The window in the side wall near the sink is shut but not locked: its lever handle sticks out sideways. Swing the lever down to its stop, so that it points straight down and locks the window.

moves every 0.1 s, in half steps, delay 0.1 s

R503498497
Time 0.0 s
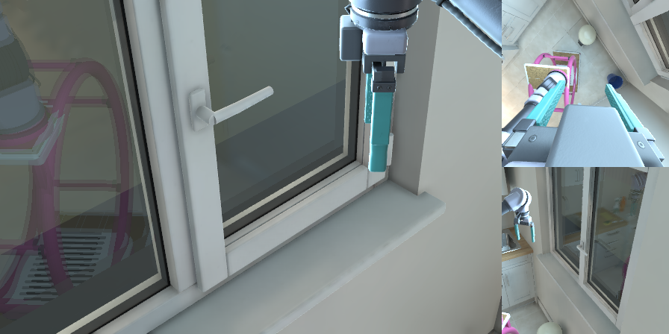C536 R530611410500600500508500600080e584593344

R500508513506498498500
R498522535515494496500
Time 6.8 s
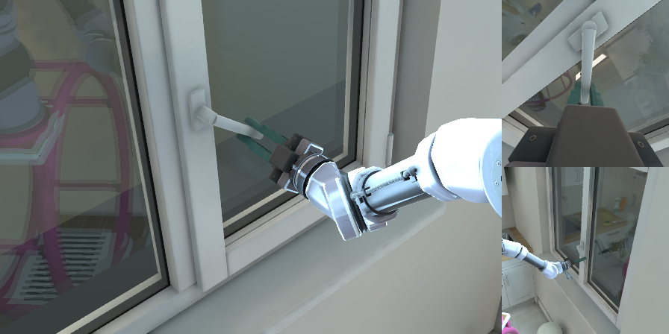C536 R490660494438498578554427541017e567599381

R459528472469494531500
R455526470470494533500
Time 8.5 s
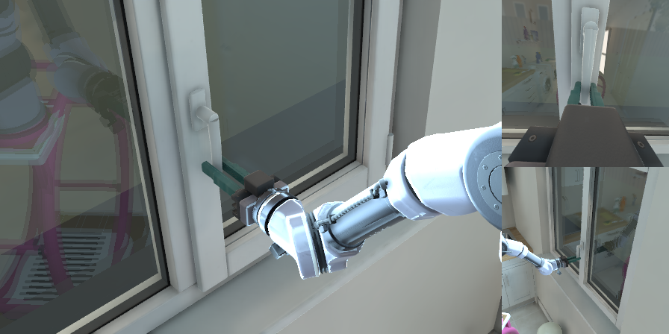C536 R477668483438501579579501562017e564600382

R495492491e510502510
R501492492503494503540e511500507
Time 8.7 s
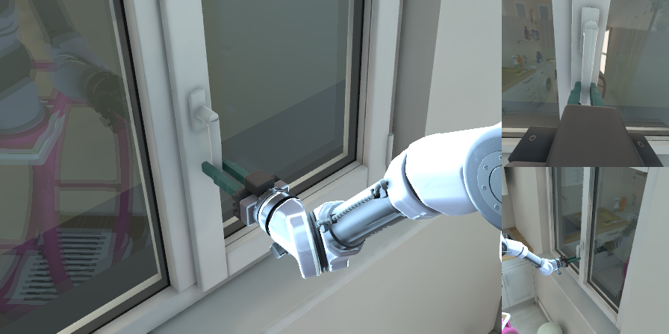C536 R477668483438501578578501562017e564599382

R521498491500498503513
R525498474500498500515
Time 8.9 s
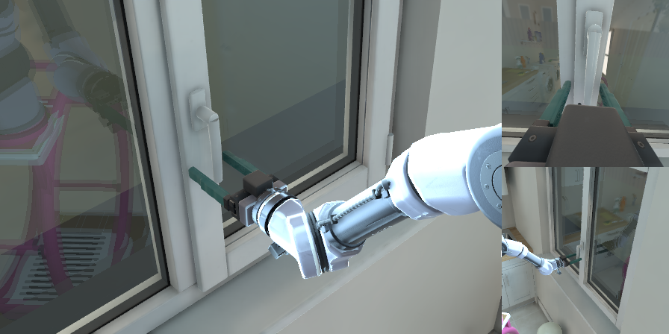C536 R476668482436500577577501564057e565600383

R541496453
R556498436500500500508
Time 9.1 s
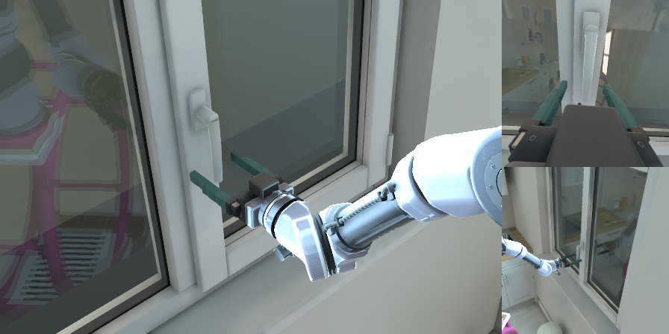C536 R478668480436500577577502564072e566599380

R562496425
R559498427
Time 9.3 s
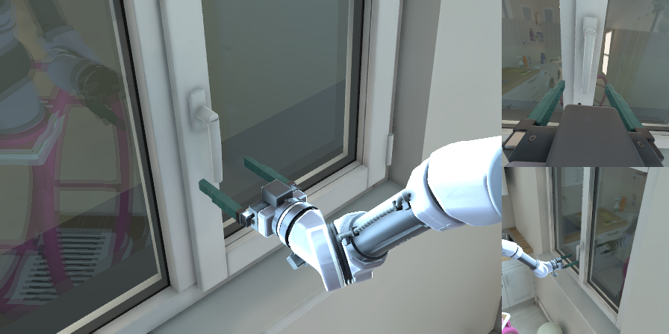C536 R486668472436500577577502564080e570596370

R547498443
R532498463
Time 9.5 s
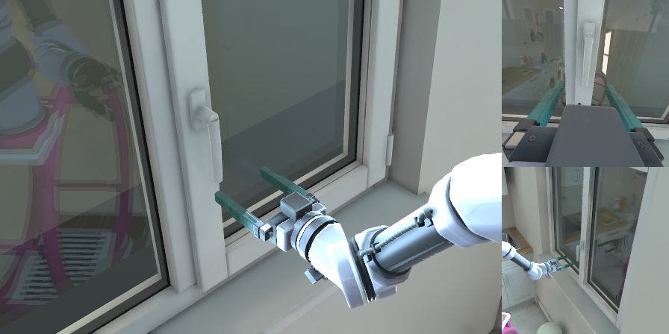C536 R490668466436500577577501564080e571595367

R517498480
R506498492
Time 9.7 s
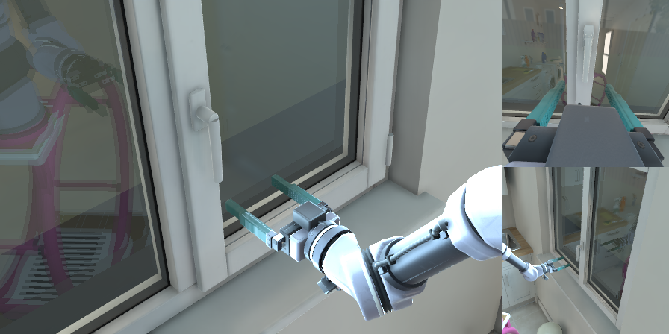C536 R494668462436500576576502564080e573594362

hold
hold
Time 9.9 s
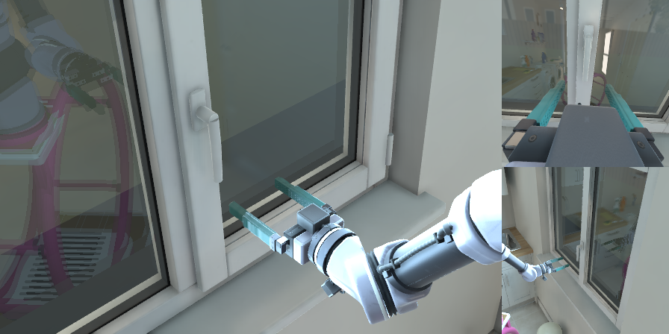C536 R494668461436500577577502564080e573594361

hold
hold
